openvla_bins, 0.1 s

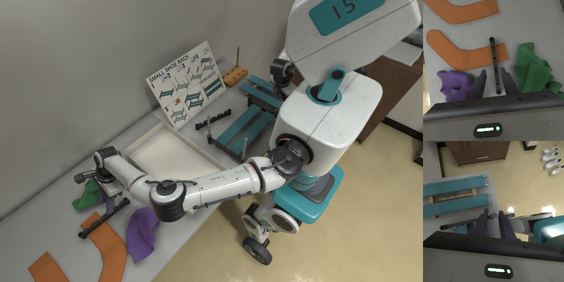R 365 -191 1113, 39 35 85, 48 71 -52, 30. L -406 250 891, -28 77 58, -70 -57 42, 42. Base. Camera 960, -2 -58 -81

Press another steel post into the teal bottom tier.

128 128 128 128 128 128 64 128 128 128 128 128 128 84 128 128 128
